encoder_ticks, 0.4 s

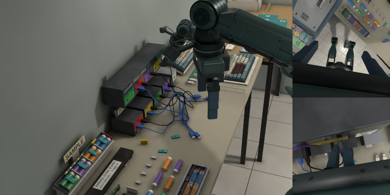R joints 77 79 -66 60 79 -68 8, 490 -699 174, 45 -23 -86, -46 -89 0, 11. L joints 148 10 -126 59 -32 105 -142, 454 103 466, 0 0 -100, 0 -100 0, 110. Torso joints 328. Base. Camera 602 806 915, -1 -85 -52, -100 6 -7
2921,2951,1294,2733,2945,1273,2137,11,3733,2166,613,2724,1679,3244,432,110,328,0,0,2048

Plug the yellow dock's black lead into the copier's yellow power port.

2919,2945,1295,2725,2940,1292,2138,6,3731,2164,613,2722,1679,3245,431,110,328,0,0,2048
